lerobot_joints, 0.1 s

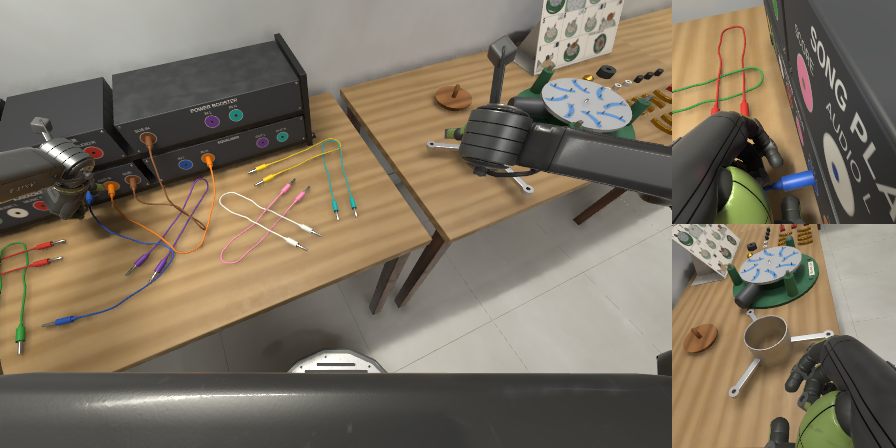R joints 80 53 -86 125 -148 100 -12, 523 -242 269, 71 23 -67, 17 -97 -17, 14, tips 17 27 106, 17 68 108, 6 44 74, -10 40 66, -22 39 59. L joints 82 59 -119 62 -118 60 -26, 516 616 69, 46 9 -88, 50 -85 18, 17, tips 18 -24 107, 17 -68 108, 7 -44 72, -10 -41 62, -22 -40 57. Torso joints 448. Base. Head 0 58. Camera 92 1 642, 52 0 -85, 0 -100 0
{"right_j1.pos": 79.9, "right_j2.pos": 52.6, "right_j3.pos": -86.5, "right_j4.pos": 124.7, "right_j5.pos": -147.6, "right_j6.pos": 99.7, "right_j7.pos": -12.0, "right_grip.pos": 15, "right_thumb_x.pos": 16.7, "right_thumb_y.pos": 26.5, "right_thumb_z.pos": 106.4, "right_index_x.pos": 17.1, "right_index_y.pos": 67.7, "right_index_z.pos": 107.8, "right_middle_x.pos": 6.0, "right_middle_y.pos": 43.6, "right_middle_z.pos": 74.5, "right_ring_x.pos": -9.9, "right_ring_y.pos": 40.1, "right_ring_z.pos": 65.8, "right_little_x.pos": -21.7, "right_little_y.pos": 39.3, "right_little_z.pos": 59.1, "left_j1.pos": 81.7, "left_j2.pos": 58.6, "left_j3.pos": -118.6, "left_j4.pos": 61.5, "left_j5.pos": -117.8, "left_j6.pos": 59.8, "left_j7.pos": -25.7, "left_grip.pos": 17, "left_thumb_x.pos": 18.0, "left_thumb_y.pos": -24.3, "left_thumb_z.pos": 106.6, "left_index_x.pos": 17.3, "left_index_y.pos": -67.9, "left_index_z.pos": 107.8, "left_middle_x.pos": 6.6, "left_middle_y.pos": -44.1, "left_middle_z.pos": 72.3, "left_ring_x.pos": -9.7, "left_ring_y.pos": -40.9, "left_ring_z.pos": 62.1, "left_little_x.pos": -21.9, "left_little_y.pos": -39.5, "left_little_z.pos": 57.2, "t1.pos": 447.7, "forward.pos": 0.0, "left.pos": 0.0, "turn_left.pos": 0.0, "pan.pos": 0.1, "tilt.pos": 58.3}

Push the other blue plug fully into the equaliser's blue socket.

{"right_j1.pos": 80.0, "right_j2.pos": 52.5, "right_j3.pos": -86.5, "right_j4.pos": 124.7, "right_j5.pos": -147.6, "right_j6.pos": 99.8, "right_j7.pos": -12.0, "right_grip.pos": 15, "right_thumb_x.pos": 16.7, "right_thumb_y.pos": 26.5, "right_thumb_z.pos": 106.4, "right_index_x.pos": 17.0, "right_index_y.pos": 67.5, "right_index_z.pos": 107.7, "right_middle_x.pos": 6.0, "right_middle_y.pos": 43.6, "right_middle_z.pos": 74.4, "right_ring_x.pos": -9.9, "right_ring_y.pos": 39.9, "right_ring_z.pos": 65.6, "right_little_x.pos": -21.5, "right_little_y.pos": 39.5, "right_little_z.pos": 58.3, "left_j1.pos": 84.3, "left_j2.pos": 62.9, "left_j3.pos": -119.1, "left_j4.pos": 71.9, "left_j5.pos": -120.7, "left_j6.pos": 69.1, "left_j7.pos": -14.6, "left_grip.pos": 16, "left_thumb_x.pos": 17.4, "left_thumb_y.pos": -25.9, "left_thumb_z.pos": 106.6, "left_index_x.pos": 17.4, "left_index_y.pos": -67.6, "left_index_z.pos": 107.9, "left_middle_x.pos": 6.6, "left_middle_y.pos": -43.8, "left_middle_z.pos": 73.9, "left_ring_x.pos": -9.7, "left_ring_y.pos": -40.9, "left_ring_z.pos": 64.1, "left_little_x.pos": -21.6, "left_little_y.pos": -39.3, "left_little_z.pos": 58.4, "t1.pos": 447.7, "forward.pos": 0.0, "left.pos": -0.1, "turn_left.pos": 0.0, "pan.pos": 0.1, "tilt.pos": 58.2}
